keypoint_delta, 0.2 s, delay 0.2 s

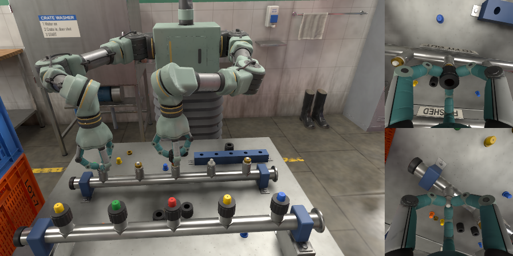R -277 453 576, 0 100 0, 98 0 21, 11, tips 0 -15 133, 12 6 132, -11 6 133. L -58 430 586, 0 100 0, 75 0 66, 29, tips 0 23 131, 19 -10 132, -20 -11 131. Base. Camera 549, -1 49 87, 100 1 0

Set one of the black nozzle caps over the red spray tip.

R502454515470499494528499507t500486500i513507500m486508500 L500526500490499490511499510t500494497i491505495m509505495
